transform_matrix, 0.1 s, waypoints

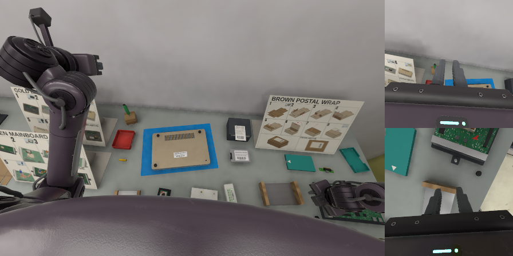R 272 -482 117, 16 -20 -97, -91 -41 -7, 29. L 500 330 516, 78 8 -62, 10 -99 0, 14. Base. Camera 122 5 826, 52 5 -85, 9 -100 0
right matrix: 0.379 -0.911 0.161 0.272 -0.891 -0.406 -0.203 -0.482 0.251 -0.067 -0.966 0.117; gripper: 0.029
left matrix: 0.617 0.101 0.780 0.500 0.061 -0.995 0.080 0.330 0.784 -0.001 -0.620 0.516; gripper: 0.014
base: 0.000 0.000 0.000

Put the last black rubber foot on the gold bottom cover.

right matrix: 0.371 -0.910 0.186 0.234 -0.896 -0.403 -0.184 -0.506 0.243 -0.099 -0.965 0.087
left matrix: 0.629 0.097 0.771 0.500 0.059 -0.995 0.078 0.330 0.775 -0.004 -0.632 0.516
base: 0.000 0.001 0.000
